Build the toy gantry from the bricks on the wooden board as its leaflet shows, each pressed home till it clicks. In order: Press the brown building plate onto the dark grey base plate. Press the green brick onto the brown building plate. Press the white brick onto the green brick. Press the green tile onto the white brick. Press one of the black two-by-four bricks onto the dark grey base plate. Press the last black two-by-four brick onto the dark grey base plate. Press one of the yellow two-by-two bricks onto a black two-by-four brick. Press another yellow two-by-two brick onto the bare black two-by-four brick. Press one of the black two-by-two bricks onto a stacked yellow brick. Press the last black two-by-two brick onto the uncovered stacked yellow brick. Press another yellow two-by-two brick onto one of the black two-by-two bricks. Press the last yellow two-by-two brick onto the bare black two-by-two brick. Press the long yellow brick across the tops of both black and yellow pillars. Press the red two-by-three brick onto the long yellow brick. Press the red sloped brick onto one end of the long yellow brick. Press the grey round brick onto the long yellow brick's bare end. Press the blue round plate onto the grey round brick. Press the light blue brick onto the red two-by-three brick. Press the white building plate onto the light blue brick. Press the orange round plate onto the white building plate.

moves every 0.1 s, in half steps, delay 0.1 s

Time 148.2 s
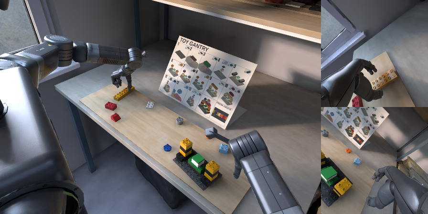C539 R565649359500600501561499579054t514512624i523580625m506581625r490540566l478539559e552594259 L454664492501600500582499443054t515488625i524419625m506419626r490460566l479461560e409591440

L501534496501500502500t500495500i500505500m500505500e518512498
L501524497t500496500i500505500m500505500e514510497
L499512498t500496500i500505500m500506500e506506498
Lt500496500i500505500m500506500
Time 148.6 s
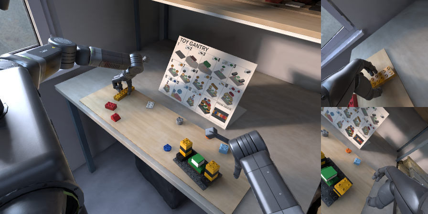C539 R565649359500600501561499579054t514512624i523580625m506581625r490540566l478539559e552594259 L454671492500600500582500443039t515481625i524427625m506427626r490460566l479461560e412593440

Lt500495500i500505500m500506500
Lt500495500i500505500m500506500
Lt500494500i500506500m500506500
Lt500498500i500506500m500501500
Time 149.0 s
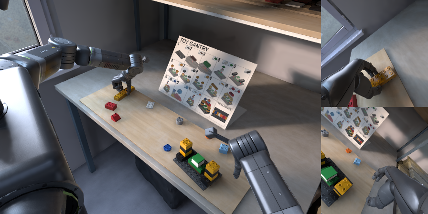C539 R564649359500600501561499579054t514512624i523580625m506581625r490540566l478539559e552594259 L454671492500600500582500443030t515477625i524432626m506433626r490460566l479461560e412593440

Lt500494499i499502500m500503499
Lt501485496i499506498m500507497r500500498l500499498
Lt502476492i498510496m500511495r500500497l501500497
Lt502474492i498512496m499513495
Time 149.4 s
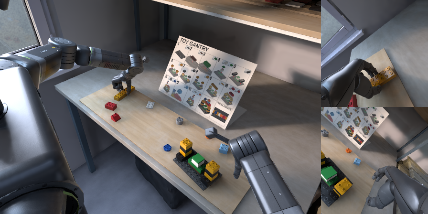C539 R565649359500600501561499579054t514512624i523580625m506581625r490540566l478539559e552594259 L454671492500600500582500443027t515476625i524433626m506434626r490460565l479461558e412593440

Li498513496m499513495r500500497l501500497
R505498496500498500500 L501490496r500500497
R520496491500496500500e503488495 L504476492l500500498
R544500481500488500500 L513462477500506500500r500499497l500500498
